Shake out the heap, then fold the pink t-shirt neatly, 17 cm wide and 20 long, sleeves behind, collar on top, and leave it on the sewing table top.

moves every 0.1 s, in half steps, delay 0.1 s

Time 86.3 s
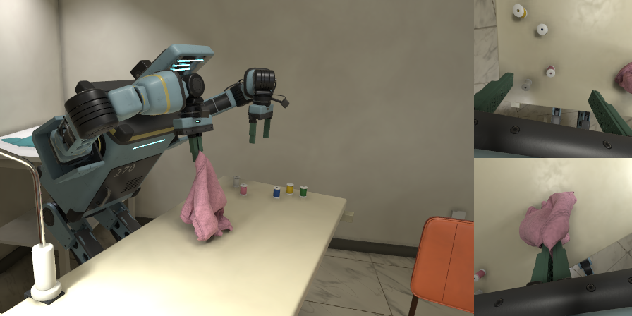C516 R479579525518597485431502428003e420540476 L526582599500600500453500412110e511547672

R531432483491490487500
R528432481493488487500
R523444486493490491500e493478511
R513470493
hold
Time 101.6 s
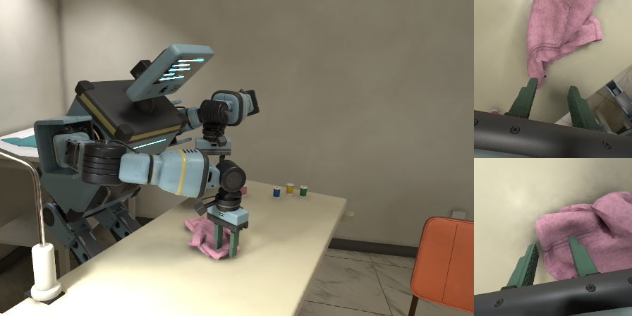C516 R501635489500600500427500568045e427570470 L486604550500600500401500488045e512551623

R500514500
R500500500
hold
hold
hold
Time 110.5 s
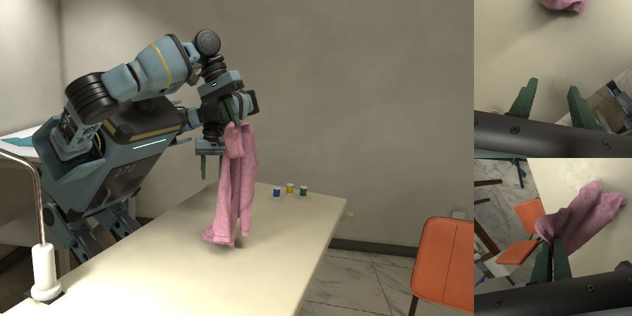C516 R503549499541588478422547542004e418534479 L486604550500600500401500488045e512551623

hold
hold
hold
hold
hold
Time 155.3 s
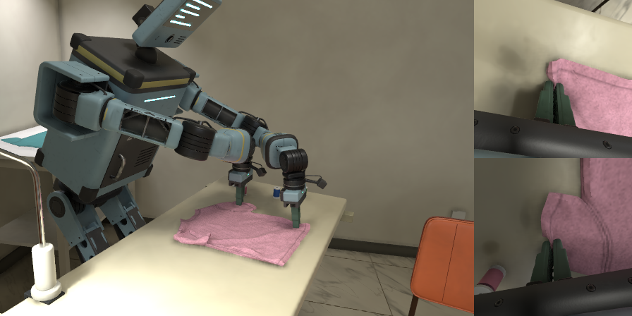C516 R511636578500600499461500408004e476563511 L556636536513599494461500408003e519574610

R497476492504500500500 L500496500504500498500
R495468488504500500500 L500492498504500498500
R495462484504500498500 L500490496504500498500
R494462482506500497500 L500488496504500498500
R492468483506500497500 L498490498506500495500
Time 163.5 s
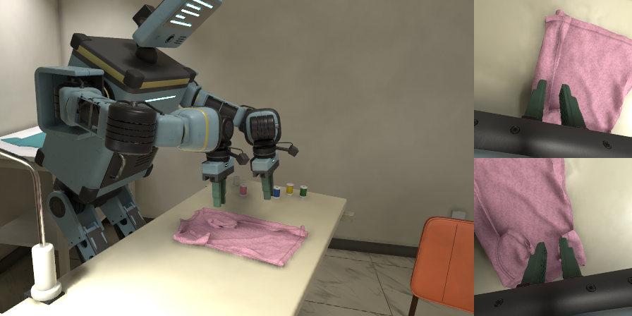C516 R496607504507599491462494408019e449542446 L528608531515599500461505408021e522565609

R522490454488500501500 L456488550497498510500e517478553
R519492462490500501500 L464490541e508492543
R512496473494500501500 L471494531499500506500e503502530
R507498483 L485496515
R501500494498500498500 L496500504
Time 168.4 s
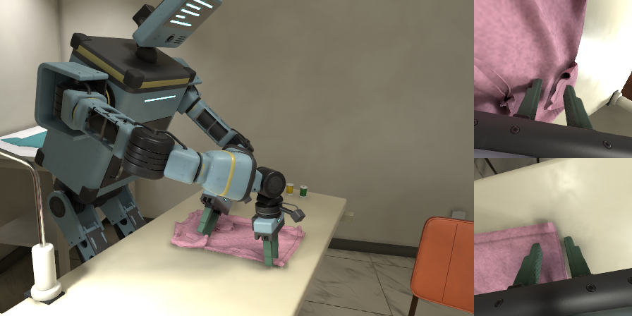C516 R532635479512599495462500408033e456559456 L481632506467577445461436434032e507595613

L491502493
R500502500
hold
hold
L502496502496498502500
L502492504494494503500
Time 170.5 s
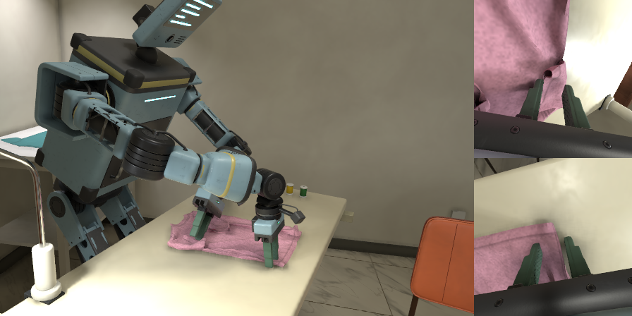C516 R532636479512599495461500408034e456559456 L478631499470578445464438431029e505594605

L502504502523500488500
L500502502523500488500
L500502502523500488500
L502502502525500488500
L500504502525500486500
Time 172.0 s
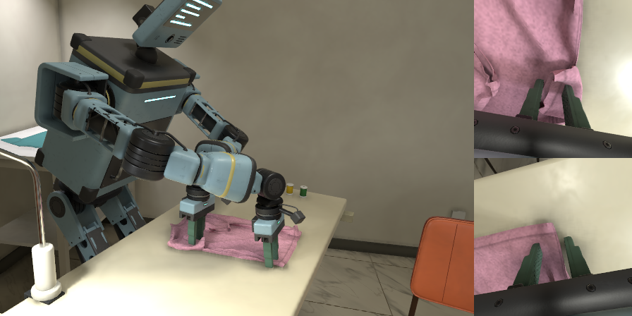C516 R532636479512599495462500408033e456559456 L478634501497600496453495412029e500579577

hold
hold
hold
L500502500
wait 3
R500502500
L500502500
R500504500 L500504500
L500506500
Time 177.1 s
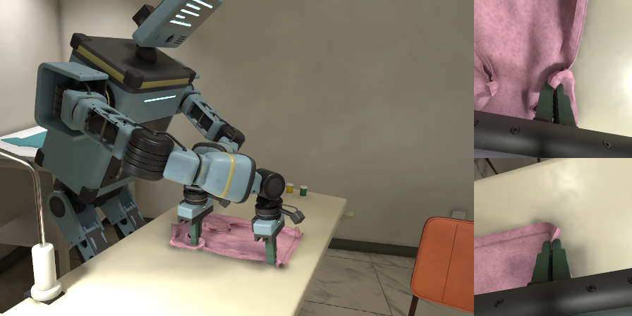C516 R532636479513599495461501408002e456559456 L478636500501600502453502412004e497578574

hold
hold
L502504500
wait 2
R500504500498500500490 L500502500500500500490
R500502500 L500496500
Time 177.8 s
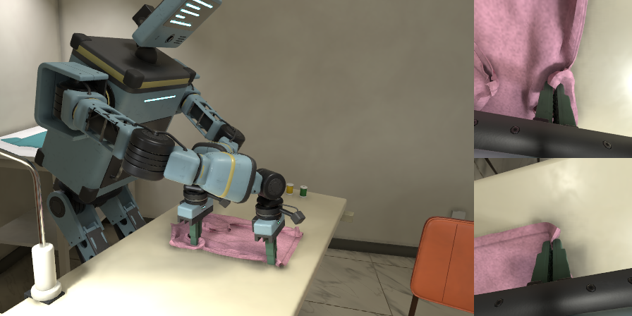C516 R532636479513599495461500408002e456559456 L478636500501600502453502412004e497578574

R500500500498498500500 L502486500498500500500
R500494500496498500500 L502476498496498502500
R500490500494498501500 L502468498494498503500
R502486504494498499500 L502464498494500503500
R501484506494498499500 L502464500492500505500
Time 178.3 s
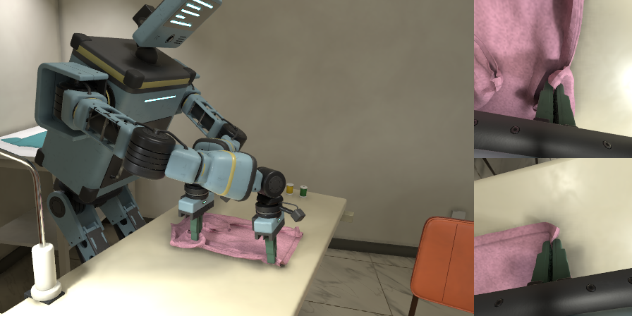C516 R532634479513599492462497408002e457558456 L478630500500600499454499411003e500576575

R501482508492498501500 L504464500490500505500
R503482510488498501500 L506464501488500503500
R508480517482496502500 L511464507486502503500
R508478523480496502500 L513464513484502503500
R508480527480496500500 L516470519484500503500e532498541
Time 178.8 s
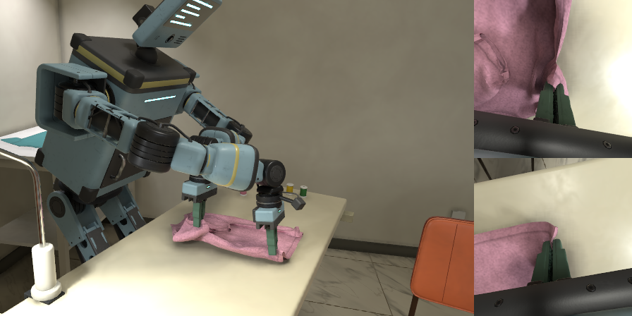C516 R533629483513597481465486407002e461554460 L480620501496599489453488412003e506575582

R507486530480494500500 L516478521484500503500
R506492528480494502500 L516490523484502503500
R508496527482496502500 L516498525484502503500
R509500529482496500500 L519504528484502505500
R507502530482496500500 L521506528484502505500
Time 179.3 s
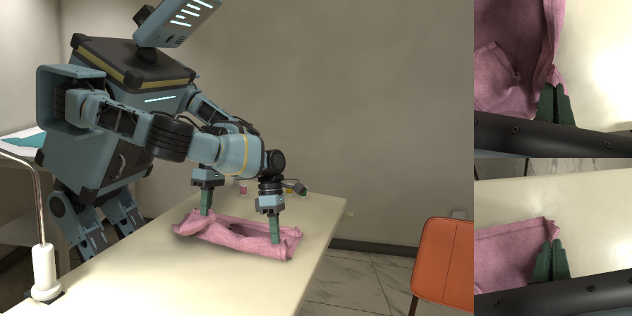C516 R535626489514593466468471410002e466552468 L484616507494597476453476415003e511577592

R507502530482496500500 L521508530484502505500
R508504527484494499500 L519508530484500505500
R506504526484494499500 L519510530484500505500
R506504526484496499500 L518512526484502505500
R506506524484496501500 L516514525484502505500
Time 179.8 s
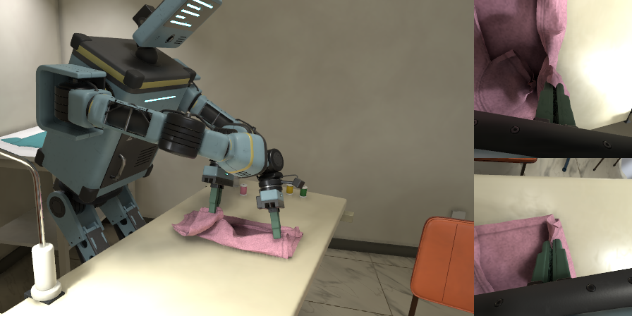C516 R537627498517585451472456415002e473553481 L490618516488591460454460421003e515584612

R506508522486494501500 L514516525486502505500
R506512520486494499500 L514522523486502505500
R504514520486494499500 L514526521486500505500e495514553
R504516518486494499500 L512526519486500505500
R503514514488496499500 L510524517488502505500
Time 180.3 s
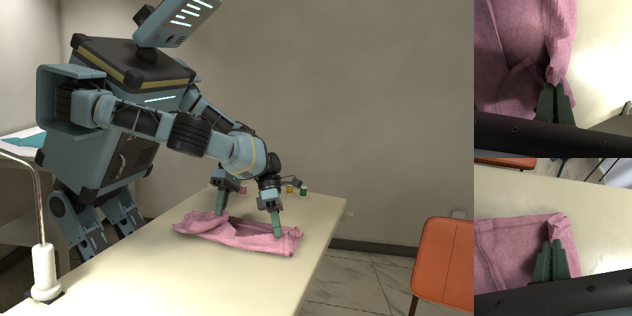C516 R539629503519579441476446420002e475555489 L493623521484585450455449427003e514588624

R503512510490496499500 L507522513490502505500
R503508508 L507516509492500503500
R500504504496498500500 L503510506
hold
hold
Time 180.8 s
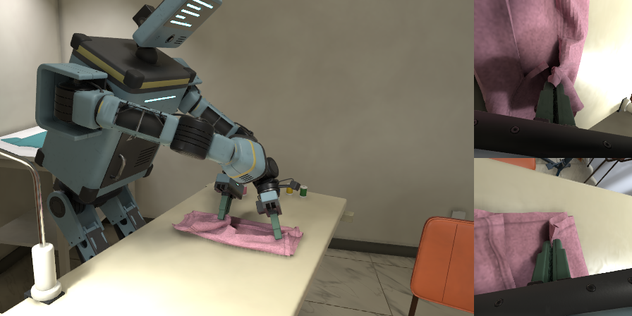C516 R539632505521573435478439424002e476558495 L495628525481580444456442432003e511591632

hold
R500502500 L496500500500500502500
R502502500 L492500501
R504500498 L486500501500500502500
R504500496 L482502502
R504500496 L480502504500500502500
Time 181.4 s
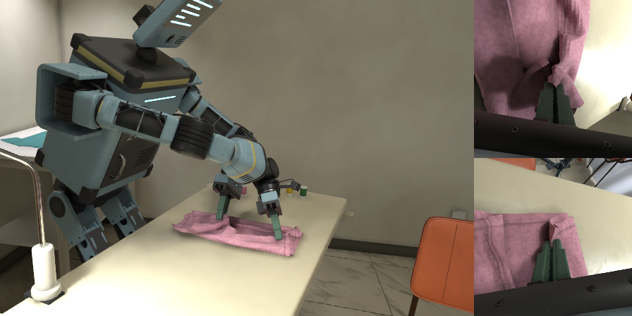C516 R540632505521574436478439423002e476558495 L492628525480580444457442431003e511591632

R505500493 L480502504
R506502495 L480502504502498502500
R506502495 L482502504
L486500503500500502500
R502500498 L490500501500500502500
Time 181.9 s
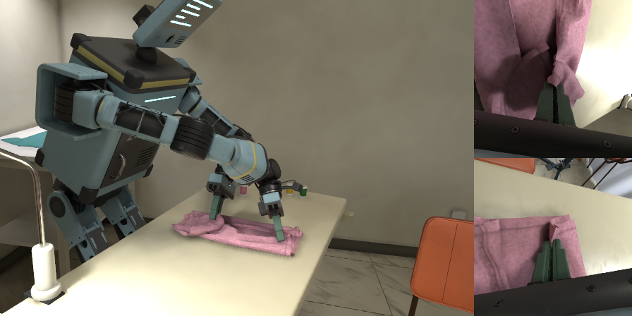C516 R541632504521574436478439423002e476558495 L488628526480581445458442430003e510593632

L494500501
hold
hold
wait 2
R500496498502502500500 L499494494502500500500
R499492494506502499500 L499486488504500500500
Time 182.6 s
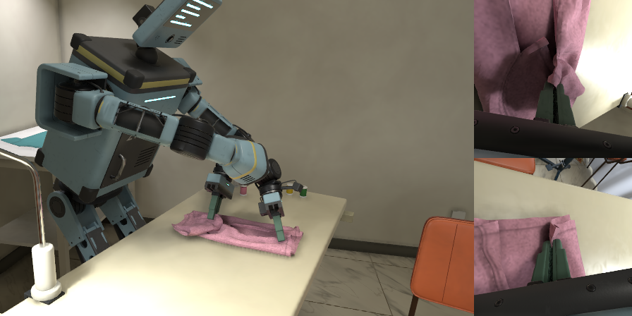C516 R541632503521574436478439423002e476558495 L487628526479581445459442430003e509593632

R497488490510502501500 L498476482506500497500
R495488486512504501500 L496472476506498497500
R495486486512504501500 L495472472508498497500
R493486485512504501500 L495472468510500497500
R492488483514504501500 L493476466510500497500
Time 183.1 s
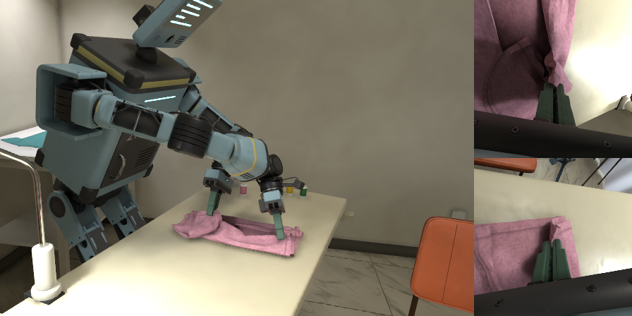C516 R540629501519580443476447418002e475554487 L486622520481585450458447426003e512589620

R494490482514504499500 L493482466510498497500
R494494482516504499500 L493490466508496497500
R492496483516504501500 L493498466508496497500e498484452
R492498479516504501500 L491500463506494495500
R492496479516504501500 L490502461506494495500
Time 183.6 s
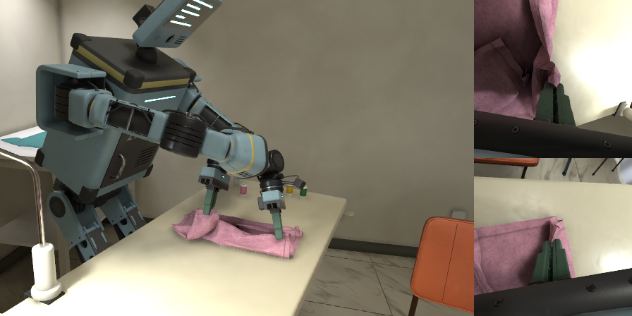C516 R538627496517587454473459413002e471552476 L484619511485589457458455421003e512585606

R492498479518504500500 L488504461506494497500
R492498479518504500500 L488502461506492497500
R492500477518504500500 L488502461506492495500
R492500477516504501500 L488504461506492497500
R494500478516504499500 L491506463506494497500
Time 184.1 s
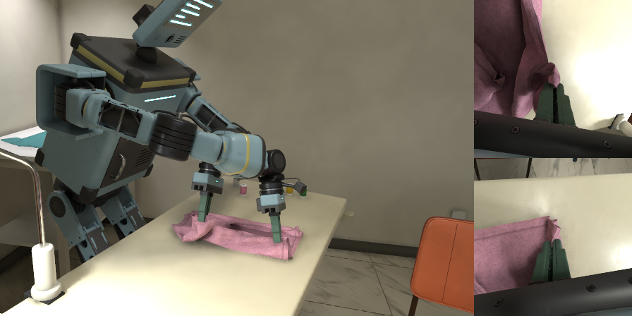C516 R536627490515594468470474408002e466552466 L481619500491592461462461416003e507584592

R494502480516502499500 L493506465506494497500
R494504480516502499500 L493510466506494497500
R494508482516502501500 L493518466504494498500
R494512482516502501500 L493524468504494498500
R494514482514502499500 L493528470504492498500
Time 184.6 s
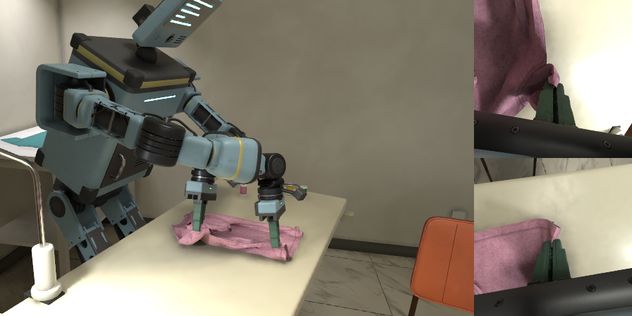C516 R534628485515597482467488406002e460554459 L479623490494594465467466412003e501583582

R495514484514502499500 L494530472504494498500
R495514486514502499500 L494530474504494498500
R497512488510500499500 L496524480e484496479
R497512492508500499500 L497518486502496500500
hold
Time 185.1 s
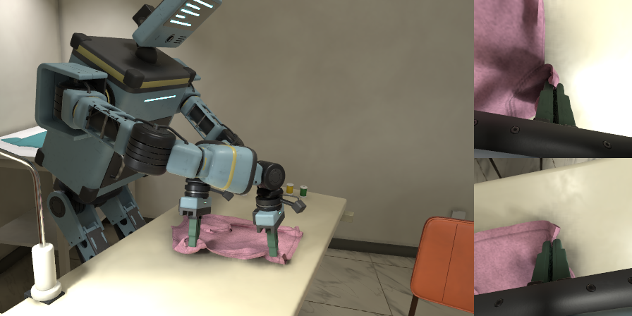C516 R533632481515599493466499406002e456557455 L478630484498595468470469410003e496582576

hold
L500500500
hold
L498500500
R500498500498500502500 L498492504500502500500
R500496500 L501484506500504500500
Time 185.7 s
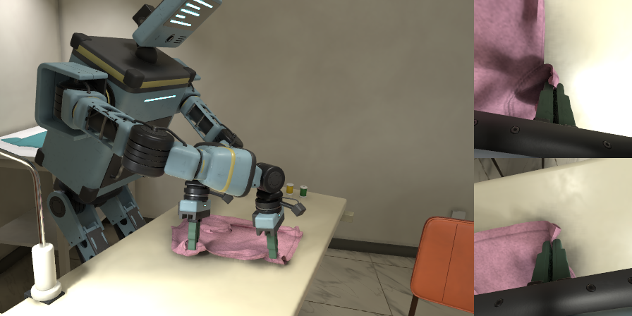C516 R533632481515599494466500406002e456557455 L477631483498595469471469409003e496582575

R502494502496498500500 L501476510498506502500
R502494504494498501500 L501472512498506502500
R503492508494498501500 L501470516498508500500
R503490508492498501500 L502472520496510500500
R503492508492498501500 L504476524496510502500
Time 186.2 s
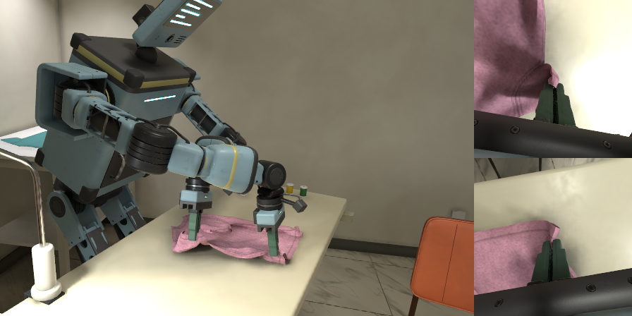C516 R533630482515598490468495406002e458555457 L477624487495594467465467412003e500581580

R505492510490500501500 L504480524496512504500
R505490510490500499500 L504482526494514505500
R505490512490498499500 L505484532494514503500
R505492512488498501500 L505486534496514502500e525498538
R505492516488498501500 L507486535496516504500
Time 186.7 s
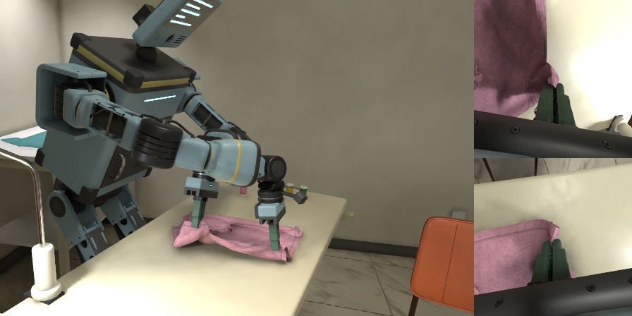C516 R535628484515597480469486406002e462553461 L479618494488592463456462419003e506582588

R505492516490498501500 L509488535494516505500
R506494518490498501500 L507492535494516505500
R506496518486498501500 L507496535494514505500
R504498520486498499500 L507498535494514505500
R506500520484498499500 L509500535494514505500
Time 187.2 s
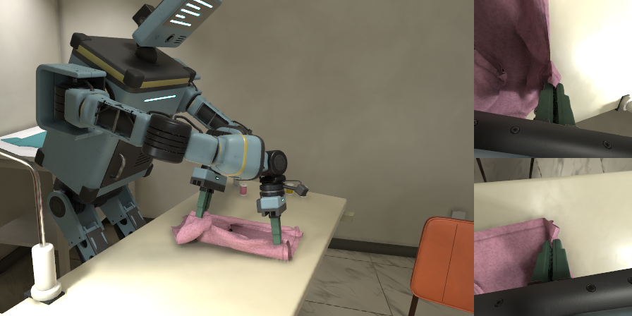C516 R536626488514595471470476407002e465552466 L481616503480590461448457427003e510583597

R506502522484496499500 L509504533494514505500
R506502524484496499500 L509508535494514505500
R506502524484498499500 L509510535494514505500
R506504524482498500500 L509510535495514507500
R506506524482496500500 L509510533495514507500
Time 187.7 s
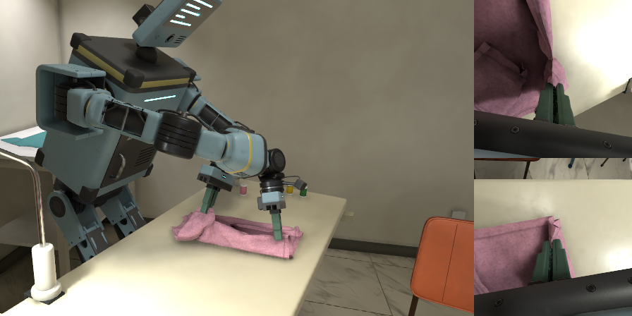C516 R538626494516589458472463411002e470552475 L483617513472587459440451436003e513586609

R506506522482494500500 L509514531496512504500
R506508520484494499500 L507516530496510504500
R506512518484494499500 L506518528496510504500e503504534
R506514520484494499500 L508522525496510504500
R506514518484494499500 L508524523496508504500
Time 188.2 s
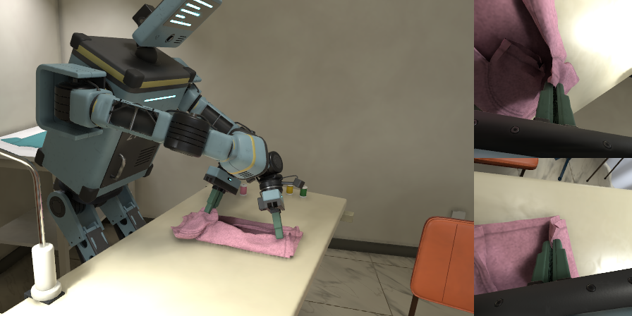C516 R540629500519580444477448418002e475555487 L485622522463583460436445446003e513588621

R505514514486496499500 L506524522496506504500
R503512510490496499500 L503520516496504504500
R503508506494498501500 L503514510498504502500
R500504502 L502506504
hold
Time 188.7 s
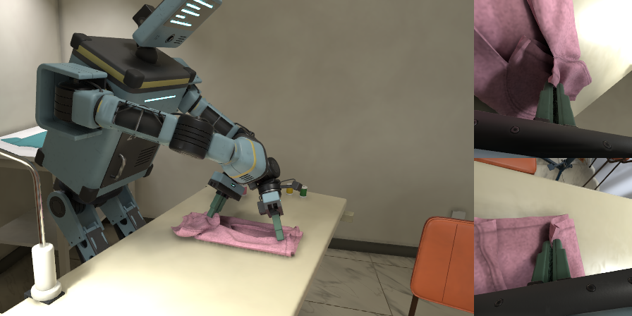C516 R541632503521575437479440423002e476557494 L487627526458581459435442451003e512590625

hold
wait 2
L498502502
L497506506
L497506508
L497506506
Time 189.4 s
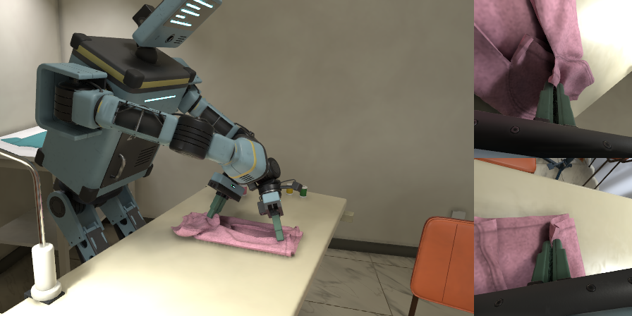C516 R541632503521575437479440422002e476557494 L486628527458581459435442451003e512590626

L497506506
L497506506
hold
hold
hold
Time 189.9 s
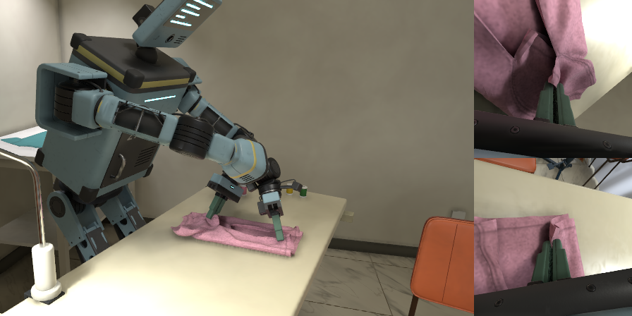C516 R541632503521575437479440422002e476557494 L486629528458581459435442451003e511591627

hold
R500500500500500500518 L500500500500500500517
hold
hold
hold
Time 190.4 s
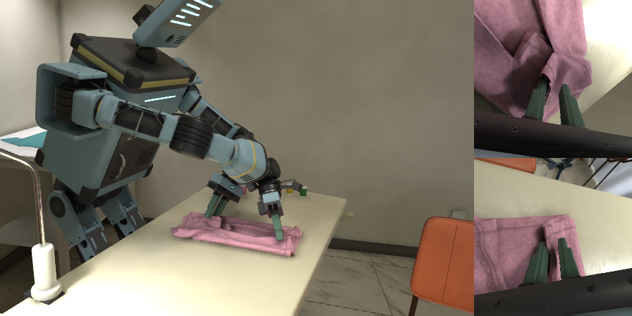C516 R541632503521575437479441422020e476557493 L486629528458581459435442450020e511591627

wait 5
R503500508504500498500 L505500506502500496500
R505500516512500497500 L511500511505500491500
R506500520518500498500 L517498515511500487500
R508498521522502498500 L520496516513500485500
R506494522526504496500 L518492516514500481500
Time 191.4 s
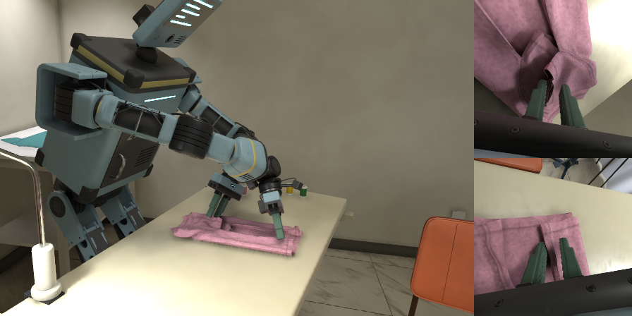C516 R541632506522579443478447418020e475557492 L488629530463585463432448448020e513589627

R503490516528504495500 L516488517514502481500
R501478508528504497500 L511476513514506481500
R500464504528506499500 L507464511514508481500
R498452500528508499500 L505454510514508481500
R496450498526508500500 L505454510513510483500
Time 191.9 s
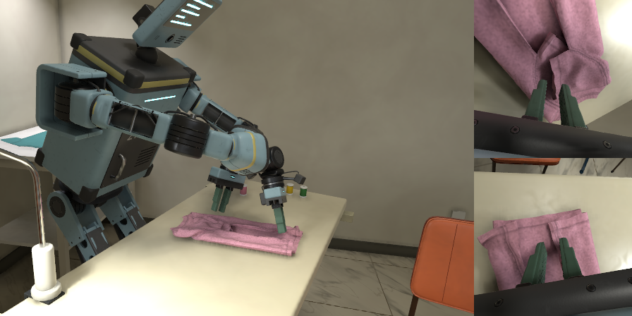C516 R542627510522590463473469409020e473554483 L491624534478594475423468445020e517582623

R494458497522512500500 L503464508509512485500
R490470495516518503500 L503472508505514490500
R485476493512522503500 L503478510501514492500
R481476494510524503500 L503480510499514492500e510478501
R473476490508524503500 L501480510499514494500
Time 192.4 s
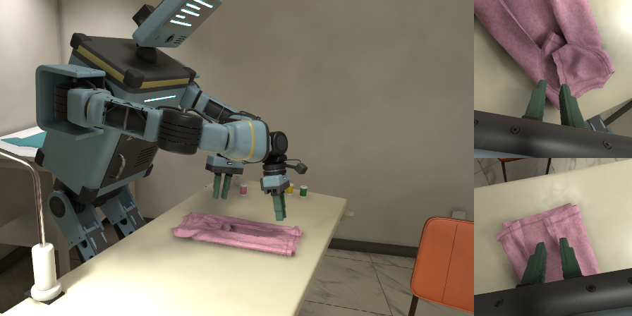C516 R539616509517596479459487410020e470549473 L493614537489598484413482454020e521573619

R467478489508522503500 L499480510499516494500
R461480489510522503500 L497482512499516494500
R457482490510524505500 L497484514499514494500
R451482488509524505500 L497486514499514494500
R447482487508524503500 L497486514499514492500
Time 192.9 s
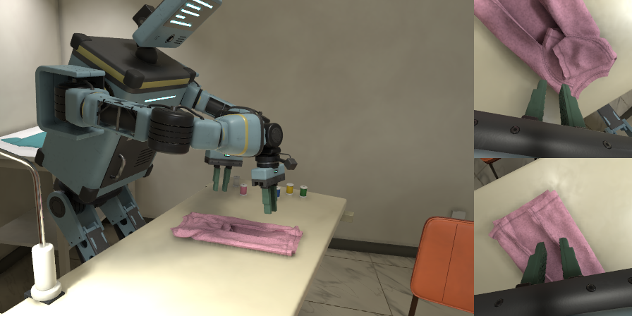C516 R529611506510598484440493420020e465547464 L492609541493598484406488467020e523570620

R440484485510522503500 L497486514499516492500
R436484484510522503500 L495488514499516494500
R432488482509524505500 L495490516499514494500
R428488482509524505500 L496490518499514494500
R424490483510524503500 L494492519499514494500
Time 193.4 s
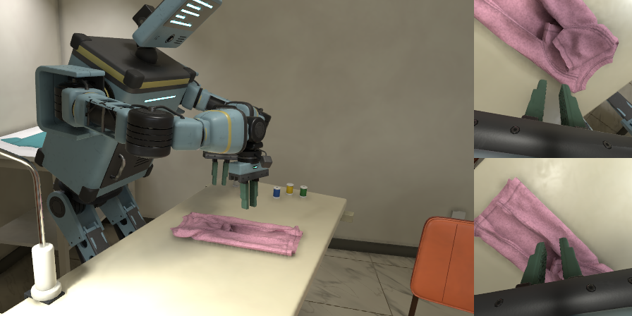C516 R512606501505599491424498435020e454547451 L491606545497599484402494480020e524567623

R420494483510522503500 L492494519499514494500
R420496481509522505500 L492496519499514494500
R426496483509520505500 L493496517499514494500
R440498485506516503500 L495498514500510496500
R455500490504510502500 L497500510500508496500
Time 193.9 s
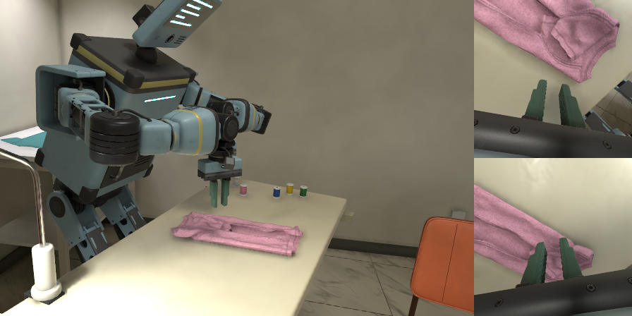C516 R493605497501600498413500450020e441548441 L489604549500599483400499492020e524566625

R475500494502506502500
R492500499 L500500502
hold
hold
Re500488498
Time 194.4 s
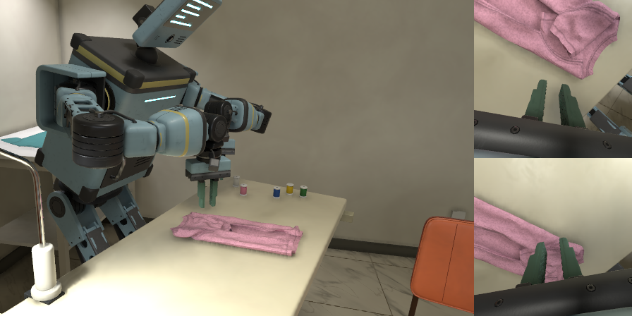C516 R487605496500600500411500455020e436548437 L489604551501599483400501496020e524566627

Re502468498
Re504454500
Re506446503
Re507442505
Re509440511
